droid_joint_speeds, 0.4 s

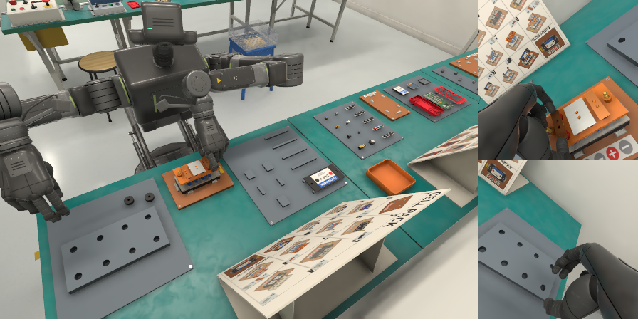R joints 143 74 -83 105 89 -91 30, 524 -382 146, 0 0 -100, 100 0 0, 38, tips 15 20 125, 24 74 125, 6 73 125, -10 40 66, -21 39 59. L joints 133 18 -85 113 75 -93 96, 504 -26 61, 2 -7 -100, -100 0 -2, 26, tips 16 -19 107, 16 -75 107, 6 -45 65, -10 -42 58, -22 -41 52. Torso joints 72. Base. Camera 960 -217 639, -55 37 -75, 50 86 5

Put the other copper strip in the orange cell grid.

[0.00, 0.00, 0.00, 0.00, 0.00, 0.00, 0.00, 0.61, 0.000, 0.000, 0.000, 0.000, 0.000, 0.000, 0.000, 0.000, 0.000, 0.000, 0.000, 0.000, 0.000, 0.000, 0.000, -0.03, 0.01, -0.01, 0.03, -0.03, 0.02, 0.02, 0.89, 0.000, 0.000, 0.000, 0.000, 0.000, 0.000, 0.000, 0.000, 0.000, 0.000, 0.000, 0.000, 0.000, 0.000, 0.000, 0.000, 0.000, 0.000, 0.000]
